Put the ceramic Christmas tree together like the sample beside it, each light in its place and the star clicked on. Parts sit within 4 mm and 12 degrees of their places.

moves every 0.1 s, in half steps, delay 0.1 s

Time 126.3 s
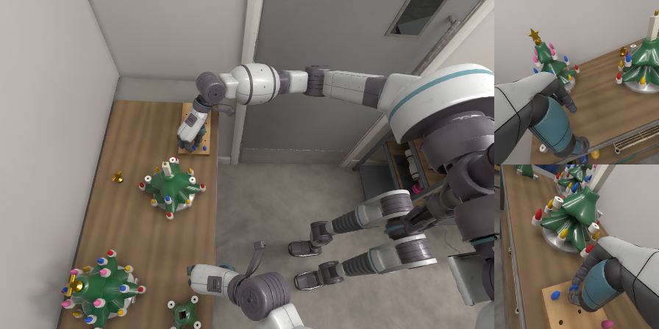C562 R469735386500600500431500427001t521542653i524572656m509554593e588697446 L491708269499597523600500503035t521480653i521403655m508446593e573634158

Rt501510496i502490495m500499496
R500500500i502490496
R500486500t501511497i502489497m500500496
R498470500m500500496
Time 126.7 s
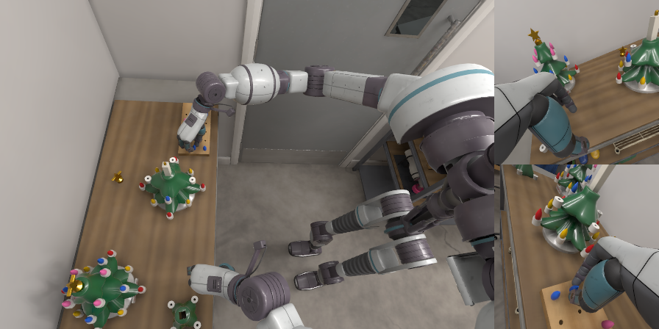C562 R469735386500600500431500427000t521542653i525571654m509554589e588697446 L491708269499597523600500503035t521480653i521403655m508446593e573635158

R496456498500498500500m500500496
R489450491500496500500t502511497m500500496
R466442476500494500500
R443438460500490500500m500500496
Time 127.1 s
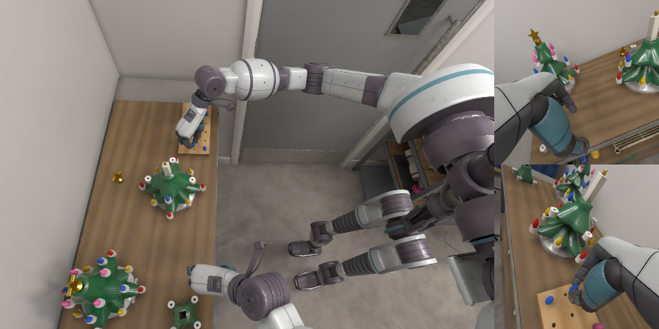C562 R468726385500600500432500426000t521542653i525570655m509554584e585695447 L491708269499597523600500503035t521480653i521403655m508446593e573634158

R430440445500486500500
R428446435500486500500
R433454425500488500500m500501498
R437458422500488500500
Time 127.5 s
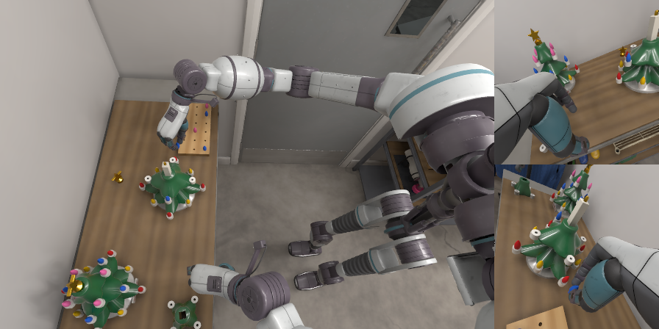C562 R454714374500600500439500421000t521542653i525570655m509554580e567692437 L491708269499597523600500503035t521480653i521403655m508446593e573635158

R443464416500488500500
R448468410500488502500
R456476411500488502500
R465482418500488502500
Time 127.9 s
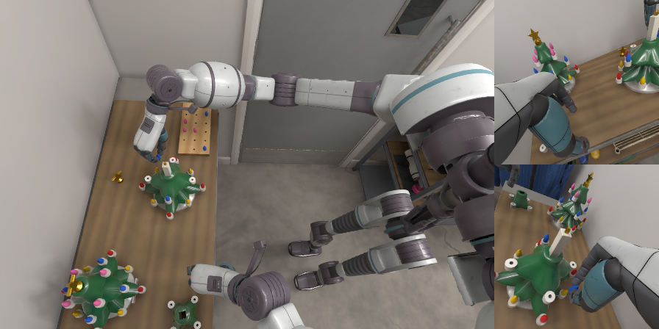C562 R442706356501600500447500415000t521542653i525570655m509555579e549689421 L491708269499597523600500503035t521480653i521403655m508446593e573634158

R478494436500492502500
R489504457500496502500
R497506482500498500500
hold
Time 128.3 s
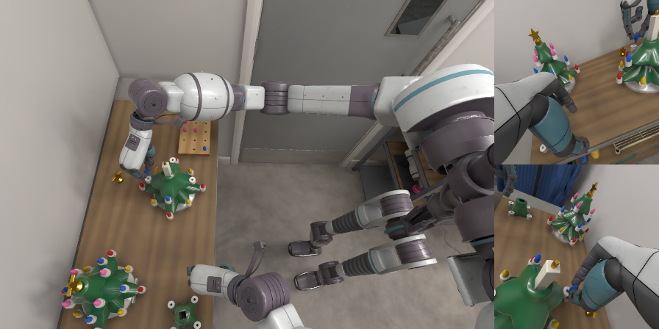C562 R437705342500600500452500412000t521542653i525570655m509555579e541687411 L491708269499597523600500503035t521480653i521403655m508446593e573635158

R500498500
hold
hold
Rt503511497m500501500
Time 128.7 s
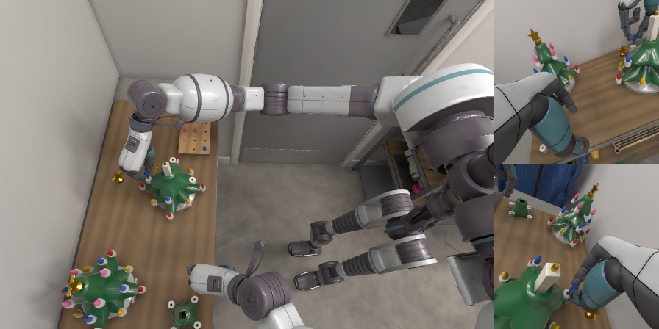C562 R437705341500600500453500412000t521542653i525570655m509555579e541687411 L491708269499597523600500503035t521480653i521403655m508446593e573635158

R500504500
R498508500
R498510498
R498510498
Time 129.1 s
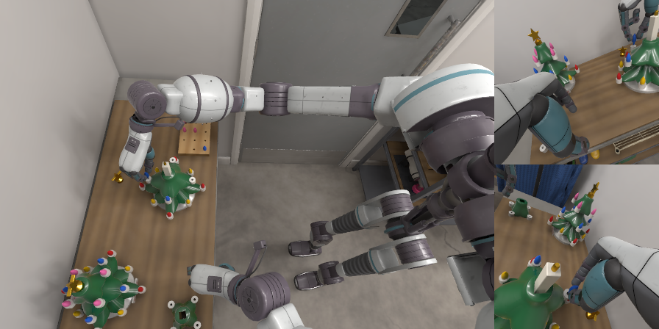C562 R437705341500600500453500412000t521542653i525570655m509556579e541687410 L491708269499597523600500503035t521480653i521403655m508446593e573635158

R500510500
R500510502
R500510502
R500510500
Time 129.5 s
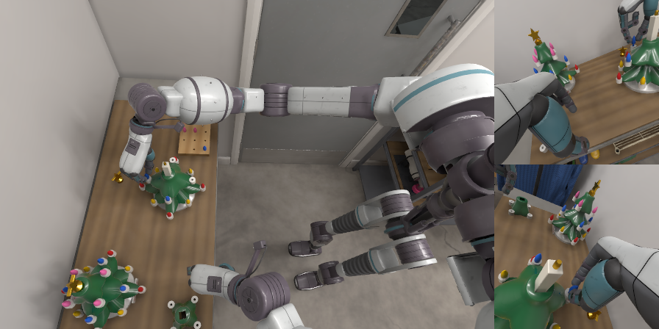C562 R436707341500600500453500412000t521542653i525570655m509556579e541688410 L491708269499597523600500503035t521480653i521403655m508446593e573635158

R500510498
R500510500
R500508500
hold
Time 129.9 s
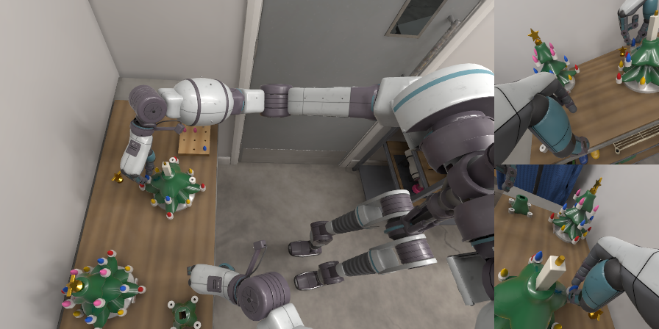C562 R436709341500600500453500412000t521542653i525570655m509556579e542689410 L491708269499597523600500503035t521480653i521403655m508446593e573634158

hold
Rt502506499i501495499
Rt500499500i500499500
Ri500501500
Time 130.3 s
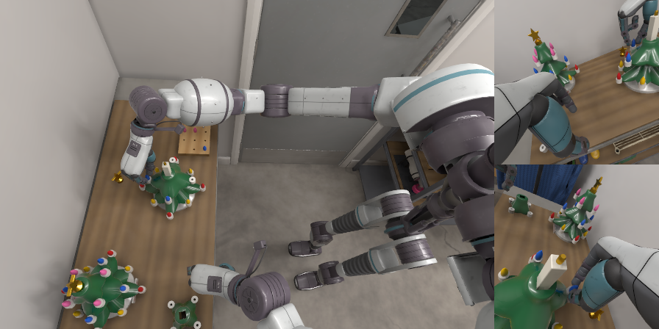C562 R436710341500600500453500412001t521542653i525571656m509556579e542689410 L491708269499597523600500503035t521480653i521403655m508446593e573635158

Rt500499500
Ri500501500
Rt500499500i500501500
Rt500496500i499504500
Rt500495499i499504499
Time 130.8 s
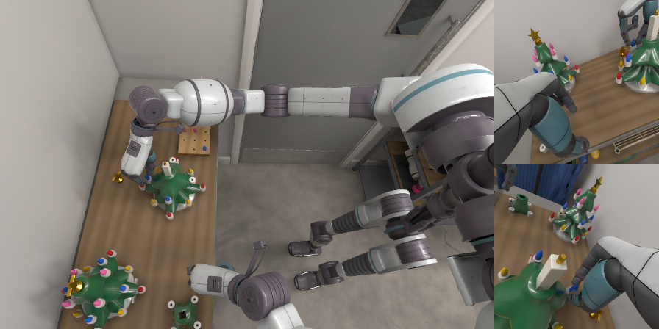C562 R436710341500600500453500412004t521540653i525573656m509556579e542689410 L491708269499597523600500503035t521480653i521403655m508446593e573635158

Rt500497500m500499502
Rt501500500i499503500m500501505
R500486500t501502500m500500506
R500464500t500502500m500499504
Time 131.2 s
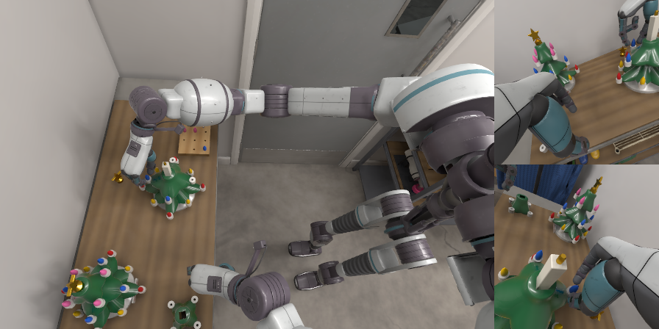C562 R436710341500600500453500412009t521536653i524576655m509555580e542689410 L491708269499597523600500503035t521480653i521403655m508446593e573635158

R511452515m500497506
R531462542m500498505
R550482567m500499505
R561504582
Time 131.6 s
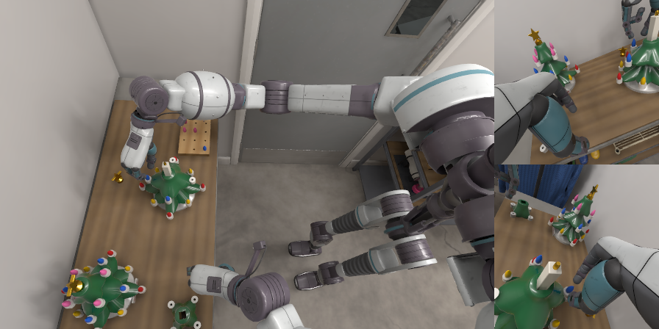C562 R438703343500600500453500412007t521538653i523578655m509554587e543687414 L491708269499597524600500503035t521480653i521403655m508446593e573634158

R567520583m500501503
R567528581
R567532577
R569536573
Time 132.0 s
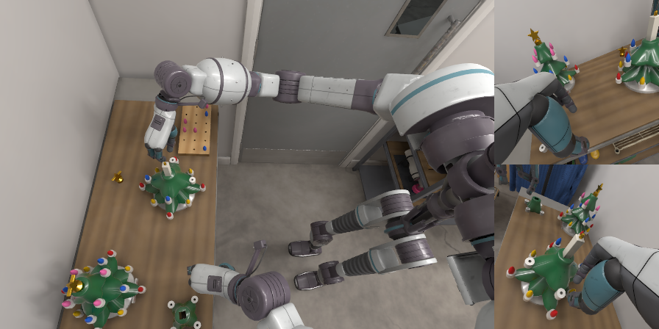C562 R453705362500600500453500412007t521538653i523578655m509554592e557690430 L491708269499597523600500503035t521480653i521403655m508446593e573635158

R574542569
R574546567e588510556
R570552561500498500500
R563556552
